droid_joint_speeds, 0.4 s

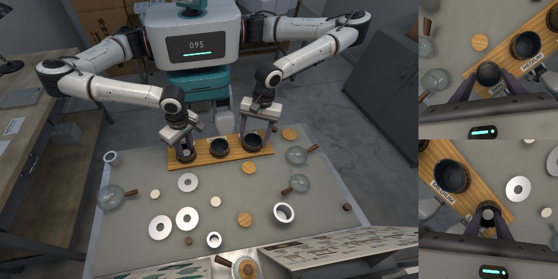R joints 102 29 -104 111 -83 79 38, 398 -90 45, 0 0 -100, 66 -75 0, 36. L joints 109 50 -110 127 -91 72 48, 391 169 55, 15 -8 -98, -48 -88 0, 78. Torso joints 227. Base. Camera 815 -30 648, -61 5 -79, 13 99 -4

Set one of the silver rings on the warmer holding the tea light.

[0.14, 0.03, 0.06, 0.00, 0.17, 0.07, -0.03, 0.72, 0.15, -0.04, 0.04, -0.03, 0.19, 0.06, -0.03, 0.39, -0.001, 0.000, 0.000, 0.000]
